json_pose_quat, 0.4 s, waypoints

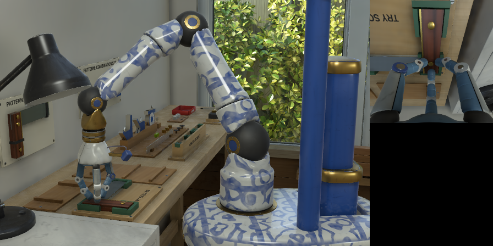R 455 -29 46, 1 0 -100, 75 66 1, 19, tips 0 -18 147, 16 8 147, -15 9 147. Camera 288 1260 533, -5 -97 -22, -100 6 -1
{"arm": {"position": [0.455, -0.029, 0.046], "rotation": [0.003, 0.414, 0.910, 0.002], "gripper": 0.019, "thumb": [0.000, -0.018, 0.147], "index": [0.016, 0.008, 0.147], "middle": [-0.015, 0.009, 0.147]}}

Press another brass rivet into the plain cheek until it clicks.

{"arm": {"position": [0.466, -0.021, 0.053], "rotation": [0.015, 0.415, 0.909, 0.035], "gripper": 0.020}}
